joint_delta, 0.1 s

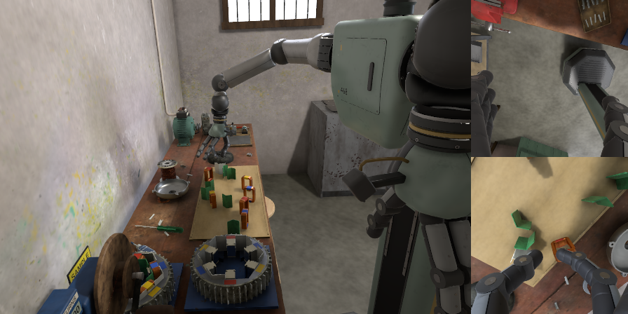R joints 94 84 -117 86 -62 6 57, 416 -595 140, 8 6 -99, 81 57 10, 16, tips 0 -17 145, 23 102 129, 0 16 147, -23 102 129. L joints 17 136 -21 135 -57 31 -141, 302 449 400, 0 0 -100, 0 -100 0, 126, tips 0 76 145, 23 -74 147, 0 -74 147, -23 -74 147. Torso joints 817. Base. Camera 529 684 649, -13 -92 -38, -99 16 -4

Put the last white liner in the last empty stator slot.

R509477453395534558454499t500500500i500500500m500500500r500500500 L499499500500500499500500 B500500500
